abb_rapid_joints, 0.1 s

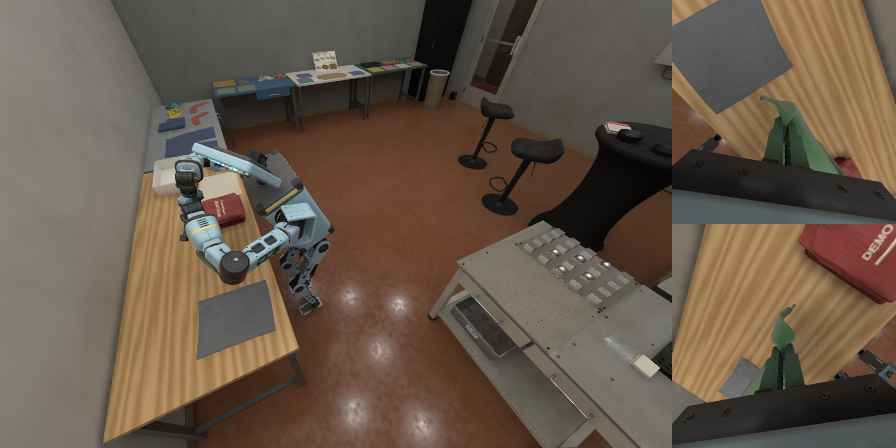R joints 131 33 -84 109 -81 97 -55, 459 -121 332, 20 0 -98, -73 -66 -15, 5. L joints 127 34 -79 111 96 -101 118, 456 129 332, 21 0 -98, 64 -76 13, 5. Torso joints 442. Base. Camera 237 1018 1187, -33 -61 -72, -88 47 0
T_ROB_R: MoveAbsJ [131.3,33.5,-84.2,109.4,-81.0,97.1,-54.7], vmax, fine, tool0;
T_ROB_R: g_MoveTo 4.9;
T_ROB_L: MoveAbsJ [126.7,34.4,-78.5,111.2,96.0,-101.4,118.1], vmax, fine, tool0;
T_ROB_L: g_MoveTo 4.9;
Set_torso [441.8];
Set_base [0.0,0.0,0.0];

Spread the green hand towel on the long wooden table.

T_ROB_R: MoveAbsJ [131.3,33.5,-84.2,109.5,-81.0,97.1,-54.9], vmax, fine, tool0;
T_ROB_R: g_MoveTo 0.0;
T_ROB_L: MoveAbsJ [126.7,34.3,-78.6,111.2,96.0,-101.5,118.3], vmax, fine, tool0;
T_ROB_L: g_MoveTo 0.0;
Set_base [-0.2,0.2,0.0];
